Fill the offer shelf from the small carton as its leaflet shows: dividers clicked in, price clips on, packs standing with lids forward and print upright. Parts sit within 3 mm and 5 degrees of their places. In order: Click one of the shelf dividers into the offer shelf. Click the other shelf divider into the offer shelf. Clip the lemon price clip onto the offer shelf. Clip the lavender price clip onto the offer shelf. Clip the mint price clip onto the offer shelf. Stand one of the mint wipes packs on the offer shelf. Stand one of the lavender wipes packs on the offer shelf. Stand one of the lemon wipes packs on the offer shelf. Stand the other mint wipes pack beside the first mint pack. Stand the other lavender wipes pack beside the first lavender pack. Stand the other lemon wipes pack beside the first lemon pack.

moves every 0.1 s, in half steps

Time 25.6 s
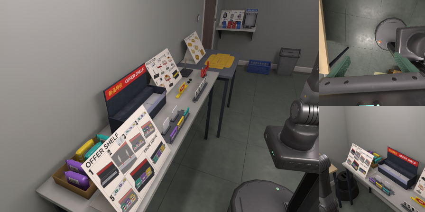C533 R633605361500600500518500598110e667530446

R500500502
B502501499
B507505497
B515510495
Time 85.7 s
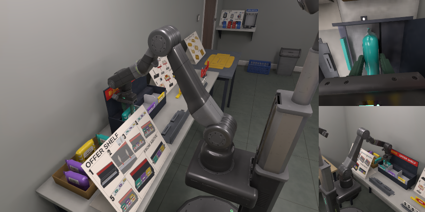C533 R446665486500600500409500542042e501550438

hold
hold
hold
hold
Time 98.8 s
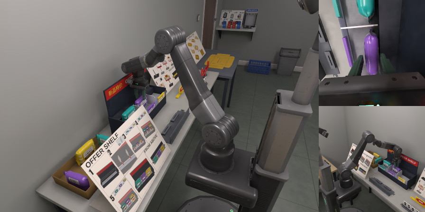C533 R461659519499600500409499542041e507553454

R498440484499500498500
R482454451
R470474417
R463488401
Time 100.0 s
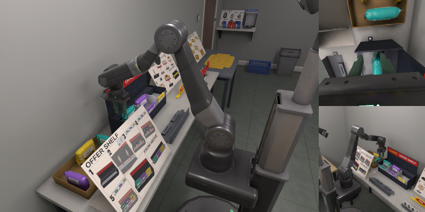C533 R439651462500600500410500543041e507543425

R465502400
R464500398
R462500399
R463500401
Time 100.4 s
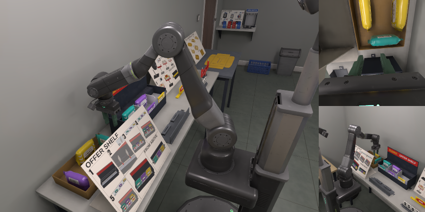C533 R430652440500600500410500543041e504543416

R463502401
R465510402
R468522407
R474538428
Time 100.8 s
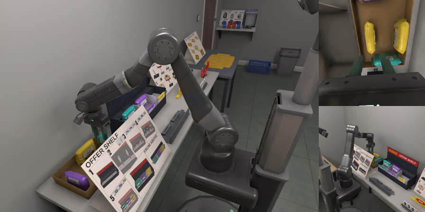C533 R422656419500600500410500543041e500546407

R483548453
R493542479
R501528493
R504512498501500502500
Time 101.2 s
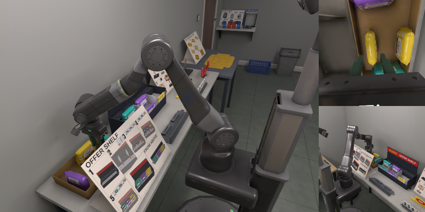C533 R421664415500600500410500543041e494549404

R503504501
hold
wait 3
R503498503
hold
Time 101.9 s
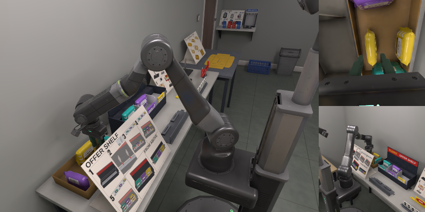C533 R421664415500600500410500543041e494550404

R503498503
hold
hold
hold
R504518498
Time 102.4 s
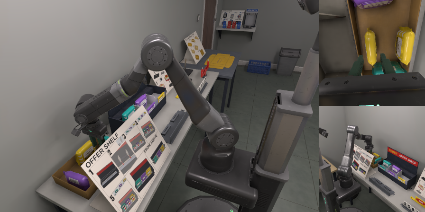C533 R421664415500600500410500543041e494550404

R505540496
R503554497
R502554499
R502548499
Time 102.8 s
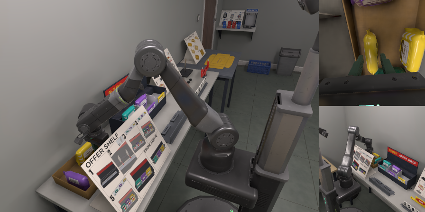C533 R421675415500600500410500543041e489554403

R504538500
R504526500
R503516501
R503508501
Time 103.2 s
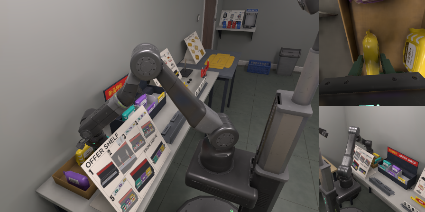C533 R421682415500600500410500543041e485557403

hold
hold
R500498500498500501485
hold
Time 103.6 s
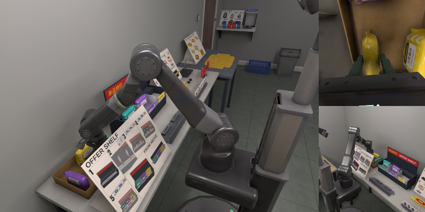C533 R421682415500600500410500543041e485557403

R503498501
hold
hold
hold
R503476501500500500497
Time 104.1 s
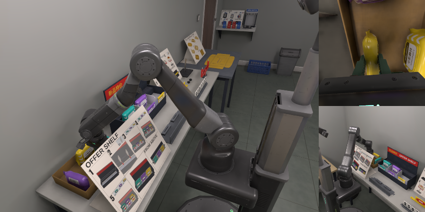C533 R421682415500600499410500543029e485557403

R503452501
R503428501
R503414501500502500500
R503402501500512500500
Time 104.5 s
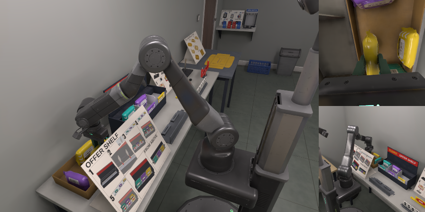C533 R421666415500600499410500545029e492551403

R504396505500524500500
R509396516500540500500
R515400531499554498500
R525418555499560498500
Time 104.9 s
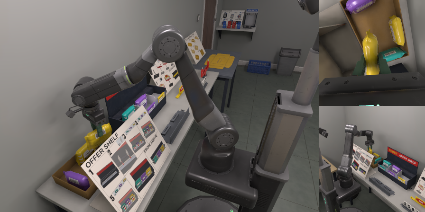C533 R423644419500600499430500571029e503543405

R532438576500562500500
R538464590500562500500
R543484597501560497500
R544496599501560497500
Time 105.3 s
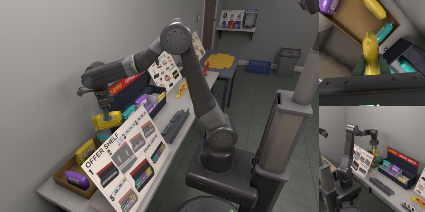C533 R430638437500600499464501593029e510540413

R543496597500560500500
R544498599501560502500
R544500599502560499500
R543500597502562499500
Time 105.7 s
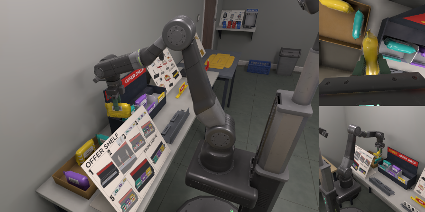C533 R440638461500600499516501599029e514539420

R543498597502562499500
R544498599500560500500
R544498599500560500500
R543500597502560499500
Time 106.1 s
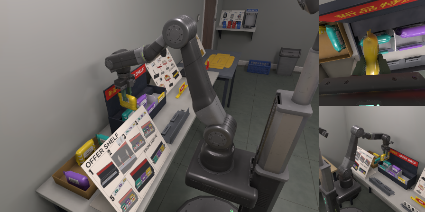C533 R449638483500600499559501581029e515540429

R541498598502560499500
R541498598500560500500
R543498597500560500500
R542500595502560499500
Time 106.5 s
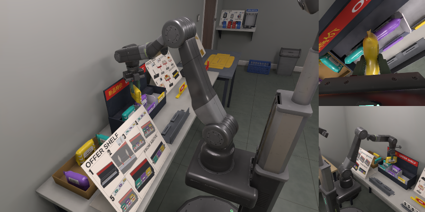C533 R458638504500600499589501546029e515543439

R542500595502562499500
R543498597500562500500
R543498597500560500500
R540500596502560499500
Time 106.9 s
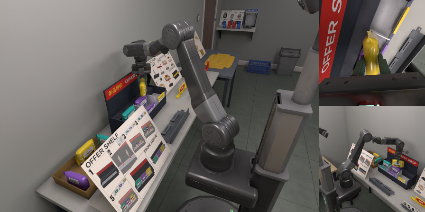C533 R467639526500600499600500501029e514548451

R540498596502560499500
R542498595502560499500
R540502591502556499500
R533516573500536500500
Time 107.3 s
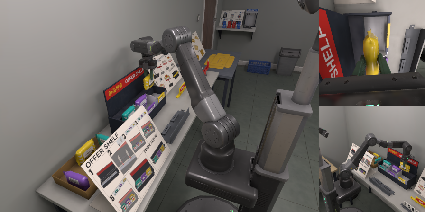C533 R475639547500600499592500460029e514556465

R523530551500516500500
R513532525
R505524507
R501512497
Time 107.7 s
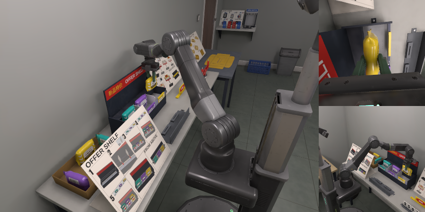C533 R478646552500600499590500456029e514561471

R501502497
hold
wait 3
R500496494
hold
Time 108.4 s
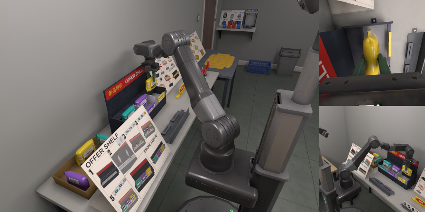C533 R478646552500600499590500457029e514561471

hold
hold
hold
R498520496502496499500
R497546497503492501500
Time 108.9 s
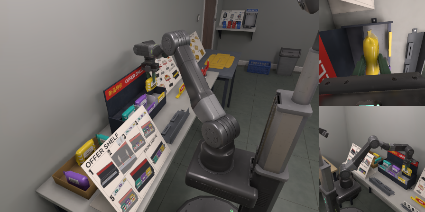C533 R477648552500600500591500458029e513561471

R497558499
R501556497500498500500
R503550497
R501540497
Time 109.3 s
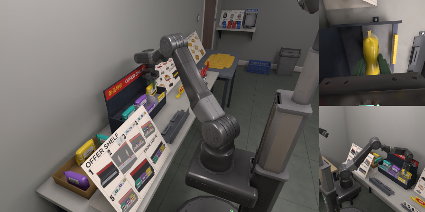C533 R477660552500600500592500460029e511565474

R501524497
R501516497500500500513
R501506497
hold
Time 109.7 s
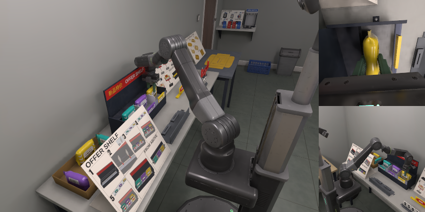C533 R477666552500600500592500460029e510567475

hold
hold
hold
hold
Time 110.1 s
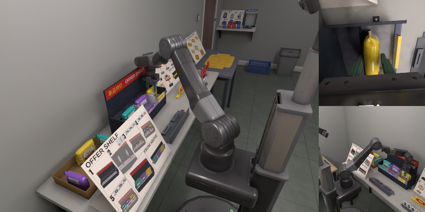C533 R477665552500600500592500460042e510567475

hold
hold
hold
hold
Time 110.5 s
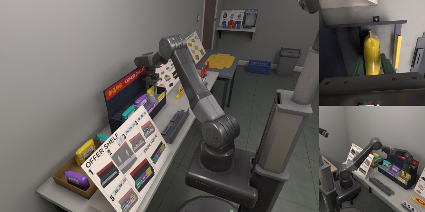C533 R477665552500600500592500460042e510567475

hold
R501476497
R501452497
R501434497501494502500
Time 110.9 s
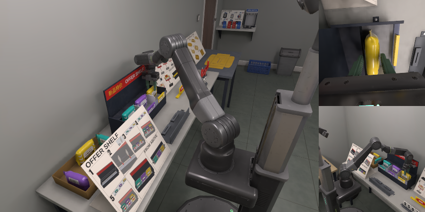C533 R477662552500600500592500460042e511565474

R500428496501488502500
R500410496500484500500
R497398488500478500500
R484410461500474500500
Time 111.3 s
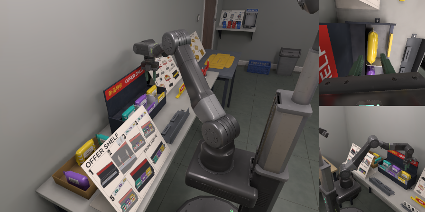C533 R477642551499600500596501472042e514559469

R467434431500474500500
R457456412500474500500
R453468403500474500500
R452474401499474498500
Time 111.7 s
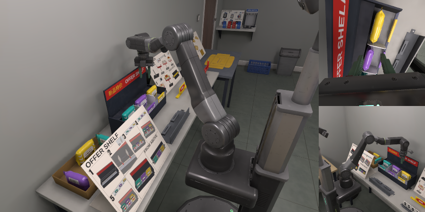C533 R468631534499600500600501492042e515550456

R452476401499474498500
R452476401500474500500
R452474401500474500500
R452474401500474500500
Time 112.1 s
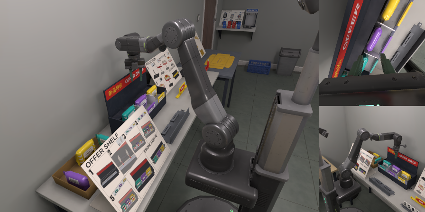C533 R457626513500600501599500511042e515544443

R450474402498474501500
R450476402498474501500
R453476403500474500500
R453476403500474500500
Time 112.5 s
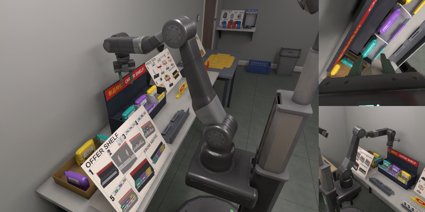C533 R446621491500600501595500531042e515541432

R452474401498474501500
R452474401498474501500
R453474403500474500500
R453476403500474500500
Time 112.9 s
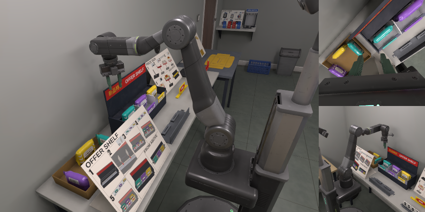C533 R435615470500600501587499549042e514540424

R451484403498474501500
R452504407498474501500
R454530415500474500500
R463564437500476500500
